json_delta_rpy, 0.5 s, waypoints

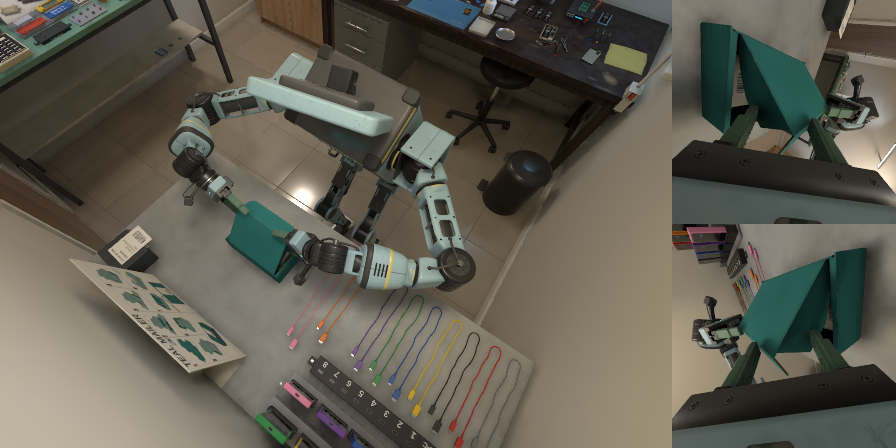R 505 -110 992, -1 84 -54, 1 -54 -84, 70. L 501 58 990, 8 -83 -54, 3 -54 84, 71. Base. Camera 702 416 1883, -34 -27 -90, -61 79 -1

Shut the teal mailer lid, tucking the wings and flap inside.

{"right": {"position": {"x": -1.0, "y": 0.8, "z": -0.8}, "rotation": {"roll": -0.3, "pitch": 0.0, "yaw": 0.2}, "grip": 0.63}, "left": {"position": {"x": -0.3, "y": 0.2, "z": -1.2}, "rotation": {"roll": 0.3, "pitch": 0.0, "yaw": -1.2}}, "base": {"forward": 0.0, "left": 0.1, "turn_left": 0.0}}
